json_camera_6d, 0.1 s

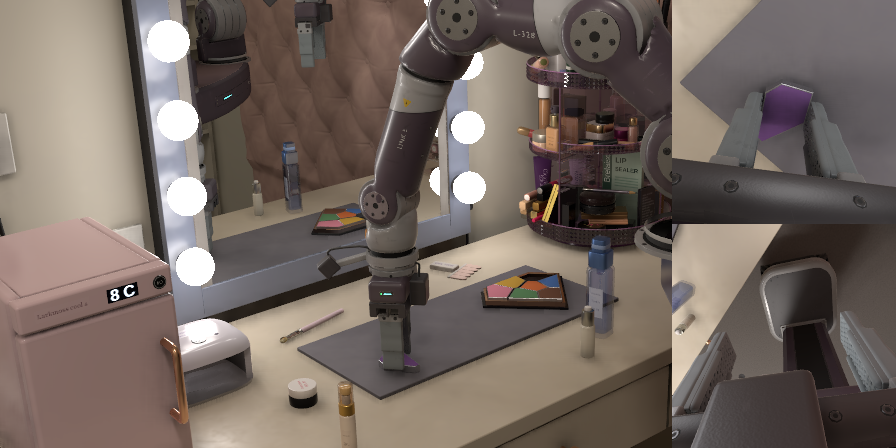R 583 -117 1338, 7 95 32, 99 -2 -14, 94. L 84 177 1379, 6 95 32, 25 -32 91, 38. Base. Camera 640, -7 -95 -32
{"right": {"position": [0.583, -0.117, 1.338], "rotation": [0.127, -0.324, 0.938, 0.990, -0.023, -0.142], "gripper": 0.094}, "left": {"position": [0.084, 0.177, 1.379], "rotation": [-0.967, -0.020, 0.256, 0.248, -0.324, 0.913], "gripper": 0.038}, "base": [0.000, 0.000, 0.000]}

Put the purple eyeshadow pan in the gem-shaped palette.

{"right": {"position": [0.582, -0.117, 1.338], "rotation": [0.127, -0.325, 0.937, 0.990, -0.022, -0.142], "gripper": 0.094}, "left": {"position": [0.084, 0.177, 1.379], "rotation": [-0.966, -0.021, 0.258, 0.251, -0.323, 0.912], "gripper": 0.034}, "base": [0.000, 0.000, 0.000]}
